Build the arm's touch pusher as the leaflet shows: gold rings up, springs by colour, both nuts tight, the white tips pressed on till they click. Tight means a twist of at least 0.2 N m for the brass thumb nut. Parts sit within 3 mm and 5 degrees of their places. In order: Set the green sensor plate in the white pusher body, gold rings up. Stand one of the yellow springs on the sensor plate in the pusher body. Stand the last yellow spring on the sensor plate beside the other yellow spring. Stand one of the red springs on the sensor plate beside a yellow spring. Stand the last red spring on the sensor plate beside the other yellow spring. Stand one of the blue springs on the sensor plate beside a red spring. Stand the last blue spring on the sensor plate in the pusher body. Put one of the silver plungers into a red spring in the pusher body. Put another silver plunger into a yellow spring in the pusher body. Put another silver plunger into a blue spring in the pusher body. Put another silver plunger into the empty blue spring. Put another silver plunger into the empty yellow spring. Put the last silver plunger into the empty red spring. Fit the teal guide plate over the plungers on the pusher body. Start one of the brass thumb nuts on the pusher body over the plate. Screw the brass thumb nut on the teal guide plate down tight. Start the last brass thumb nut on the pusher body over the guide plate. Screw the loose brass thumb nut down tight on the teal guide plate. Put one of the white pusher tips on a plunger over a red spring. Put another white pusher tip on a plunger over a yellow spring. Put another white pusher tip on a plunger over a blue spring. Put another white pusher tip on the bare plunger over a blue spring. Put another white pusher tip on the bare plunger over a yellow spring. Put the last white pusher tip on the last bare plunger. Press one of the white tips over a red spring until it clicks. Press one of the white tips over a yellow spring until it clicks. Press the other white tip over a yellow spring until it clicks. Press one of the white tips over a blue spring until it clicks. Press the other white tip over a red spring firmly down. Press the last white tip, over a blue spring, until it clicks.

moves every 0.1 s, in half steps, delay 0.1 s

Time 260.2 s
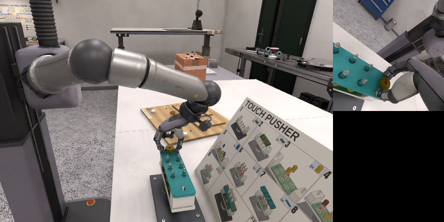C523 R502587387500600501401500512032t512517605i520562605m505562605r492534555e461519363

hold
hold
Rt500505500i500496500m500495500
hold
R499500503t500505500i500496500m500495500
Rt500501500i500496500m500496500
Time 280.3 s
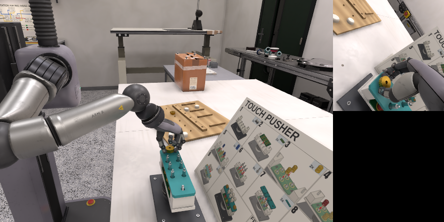C523 R502588388500600500599500517018t507525603i521553605m505556605r491536547e421552337

R502498499499572498500t511524491i497488496m499485494
R501498497499540498500t514526489i496487495m498484493
Rt515527489
Rt516526489
Rt517526490m499485494
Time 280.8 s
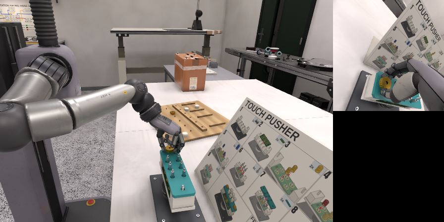C523 R503588388501600500597499477017t504525603i521552605m505556605r491536547e427545338

Ri497488496m500486494
Rt509514496i498494498m500493497
Rt499500500i500499500m499500500
R499498498t499499500i500501500m499501500
Rt500498500i500502500m500503500
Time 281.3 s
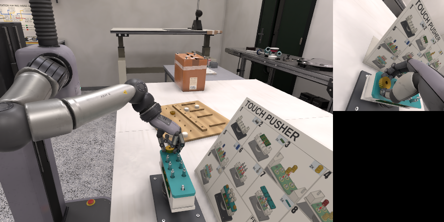C523 R503588388501600500597499477020t504523603i521554605m505557605r491536547e427545338

Rt500497499i499503499m500504500
Rt502494500i500506499m500506500r500499502
Rt505495501i499507500m500502500r500499504
Rt506497501i499505500r500499504
Rt505499501i499502500r500499505
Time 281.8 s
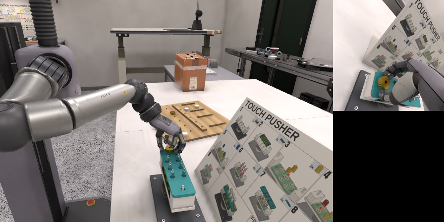C523 R502588387501600500597499477032t507517604i521561605m505562605r491535549e427545338

Rt504500500m501500500r500499504
R499498503500486500500t502500500r500499504
R499498503500462500500
R499500503500432500500t501500500e458562500
R498500501500402500500
